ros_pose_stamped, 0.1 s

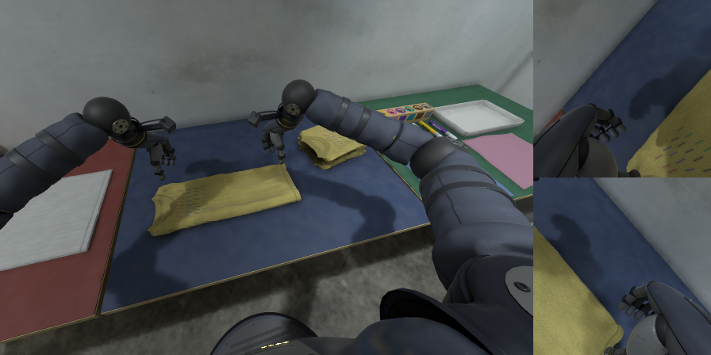R 567 -186 96, -19 -4 -98, 96 20 -20, 54, tips 15 12 124, 21 82 125, 4 81 125, -13 82 121, -28 84 109. L 605 135 96, -19 5 -98, -95 26 20, 55, tips 15 -12 124, 21 -82 125, 4 -82 125, -13 -82 121, -27 -84 109. Base. Camera 125 -23 530, 63 -19 -76, -29 -96 0
right_pose: {position: {x: 0.5668, y: -0.1856, z: 0.0960}, orientation: {x: -0.629, y: -0.771, z: 0.078, w: 0.060}}
right_gripper: {position: 0.0542}
right_thumb: {thumb_x: 0.0148, thumb_y: 0.0124, thumb_z: 0.1245}
right_index: {index_x: 0.0210, index_y: 0.0817, index_z: 0.1253}
right_middle: {middle_x: 0.0041, middle_y: 0.0815, middle_z: 0.1250}
right_ring: {ring_x: -0.0126, ring_y: 0.0822, ring_z: 0.1215}
right_little: {little_x: -0.0275, little_y: 0.0843, little_z: 0.1093}
left_pose: {position: {x: 0.6045, y: 0.1352, z: 0.0961}, orientation: {x: 0.604, y: -0.791, z: -0.078, w: 0.060}}
left_gripper: {position: 0.0549}
left_thumb: {thumb_x: 0.0152, thumb_y: -0.0118, thumb_z: 0.1242}
left_index: {index_x: 0.0209, index_y: -0.0817, index_z: 0.1251}
left_middle: {middle_x: 0.0038, middle_y: -0.0817, middle_z: 0.1251}
left_ring: {ring_x: -0.0127, ring_y: -0.0820, ring_z: 0.1214}
left_little: {little_x: -0.0272, little_y: -0.0836, little_z: 0.1092}
base: {forward: 0.0000, left: 0.0000, turn_left: 0.000}

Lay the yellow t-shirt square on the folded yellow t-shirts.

right_pose: {position: {x: 0.5536, y: -0.1721, z: 0.0965}, orientation: {x: -0.575, y: -0.813, z: 0.071, w: 0.050}}
right_gripper: {position: 0.0547}
right_thumb: {thumb_x: 0.0149, thumb_y: 0.0120, thumb_z: 0.1245}
right_index: {index_x: 0.0209, index_y: 0.0820, index_z: 0.1253}
right_middle: {middle_x: 0.0042, middle_y: 0.0816, middle_z: 0.1249}
right_ring: {ring_x: -0.0126, ring_y: 0.0825, ring_z: 0.1215}
right_little: {little_x: -0.0276, little_y: 0.0846, little_z: 0.1093}
left_pose: {position: {x: 0.6023, y: 0.1222, z: 0.0968}, orientation: {x: 0.551, y: -0.830, z: -0.071, w: 0.047}}
left_gripper: {position: 0.0553}
left_thumb: {thumb_x: 0.0153, thumb_y: -0.0115, thumb_z: 0.1242}
left_index: {index_x: 0.0209, index_y: -0.0820, index_z: 0.1251}
left_middle: {middle_x: 0.0038, middle_y: -0.0818, middle_z: 0.1251}
left_little: {little_x: -0.0274, little_y: -0.0839, little_z: 0.1091}
base: {forward: -0.0001, left: 0.0000, turn_left: 0.000}
